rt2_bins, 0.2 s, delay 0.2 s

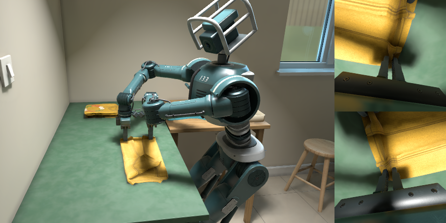R 434 -191 17, 0 0 -100, 0 100 0, 12. L 305 -198 16, 0 -1 -100, 2 -100 1, 11. Base. Camera 467 1126 616, -17 -93 -33, -98 17 3

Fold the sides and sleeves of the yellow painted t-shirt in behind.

0 128 128 128 128 128 128 228 128 128 127 128 128 128 232 128 128 128
